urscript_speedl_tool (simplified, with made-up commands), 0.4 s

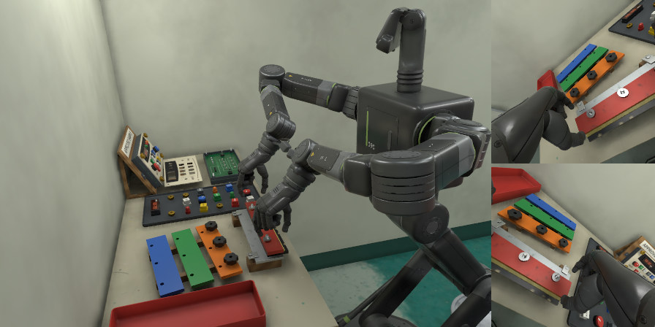R -12 526 1041, 0 100 0, -98 0 -21, 34, tips 15 13 124, 15 80 126, 6 43 74, -10 40 66, -22 39 59. L 35 527 815, 0 100 0, 98 0 21, 33, tips 15 -14 124, 15 -80 125, 6 -43 74, -10 -40 66, -22 -39 60. Base. Camera 637, -3 38 92, 100 7 0

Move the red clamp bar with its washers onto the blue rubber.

right: speedl(in_tool([-0.001, -0.001, 0.108, 0.00, 0.00, 0.00]), a=5)
right: rq_move(166)
right: set_thumb([0.000, 0.000, 0.000])
right: set_index([0.000, 0.000, 0.000])
right: set_middle([0.000, 0.000, 0.000])
right: set_ring([0.000, 0.000, 0.000])
right: set_little([0.000, 0.000, 0.000])
left: speedl(in_tool([0.000, -0.001, 0.108, 0.00, 0.00, 0.00]), a=5)
left: rq_move(167)
left: set_thumb([0.000, 0.000, 0.000])
left: set_index([0.000, 0.000, 0.000])
left: set_middle([0.000, 0.000, 0.000])
left: set_ring([0.000, 0.000, 0.000])
left: set_little([0.000, 0.000, 0.000])
set_base([0.000, 0.000, 0.000])
